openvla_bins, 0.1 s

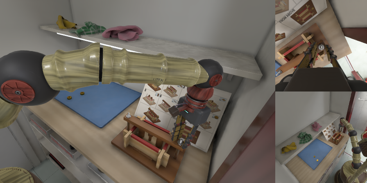R 170 188 505, -7 85 52, 44 49 -75, 32. Base. Camera 554, 6 -85 -52

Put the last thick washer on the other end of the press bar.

128 127 127 128 128 128 63 128 128 128
